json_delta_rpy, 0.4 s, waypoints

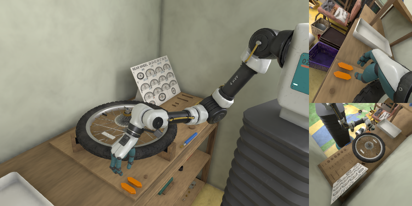R 490 -339 870, 1 0 -100, 98 22 1, 28, tips 15 26 124, 23 68 126, 6 69 126, -10 41 66, -21 39 60. Base. Camera 750 247 1477, -49 -75 -45, -85 53 4

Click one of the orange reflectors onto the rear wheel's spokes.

{"arm": {"position": {"x": 3.4, "y": 35.6, "z": -30.0}, "rotation": {"roll": 0.1, "pitch": 0.0, "yaw": 10.8}, "thumb": {"thumb_x": 0.1, "thumb_y": -0.3, "thumb_z": 0.1}, "index": {"index_x": 0.0, "index_y": 0.1, "index_z": 0.0}, "middle": {"middle_x": 0.0, "middle_y": 0.2, "middle_z": 0.1}, "ring": {"ring_x": 0.0, "ring_y": 0.0, "ring_z": 0.1}, "little": {"little_x": -0.1, "little_y": 0.0, "little_z": -0.8}}}
